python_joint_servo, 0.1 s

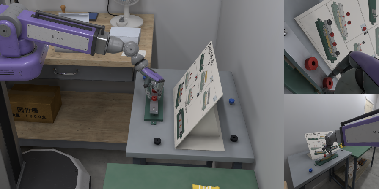R joints 8 78 25 -30 -43 9, 639 -150 903, -7 -40 -91, 99 -16 0, 5, tips 16 29 122, 16 67 123, 7 33 70, -8 28 65, -17 31 57. Torso joints 696. Base. Camera 510 -1499 1844, 5 82 -57, 100 -5 1
arm.servo_j([0.134, 1.365, 0.025, -0.521, -0.754, 0.162])
arm.gripper.move(0.005)
arm.move_thumb(0.016, 0.029, 0.122)
arm.move_index(0.016, 0.067, 0.123)
arm.move_middle(0.007, 0.033, 0.070)
arm.move_ring(-0.008, 0.028, 0.065)
arm.move_little(-0.017, 0.031, 0.057)
torso.move(0.696)
base.move(0.000, 0.000, 0.000)

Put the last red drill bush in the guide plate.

arm.servo_j([0.133, 1.384, 0.022, -0.511, -0.770, 0.149])
arm.gripper.move(0.006)
arm.move_thumb(0.016, 0.028, 0.122)
arm.move_index(0.016, 0.068, 0.123)
arm.move_middle(0.007, 0.032, 0.071)
arm.move_ring(-0.008, 0.029, 0.065)
